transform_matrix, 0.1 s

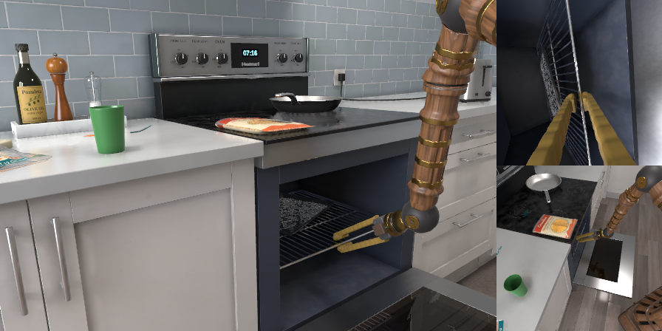R 1022 274 1, 59 59 -54, -38 -38 -84, 15. Camera -234 379 575, 96 16 -24, 16 -99 -3
matrix: 0.706 -0.385 0.595 1.022 -0.708 -0.385 0.592 0.274 0.001 -0.839 -0.544 0.001; gripper: 0.015

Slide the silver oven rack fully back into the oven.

matrix: 0.706 -0.393 0.589 1.024 -0.708 -0.392 0.587 0.278 0.001 -0.832 -0.555 0.001; gripper: 0.032
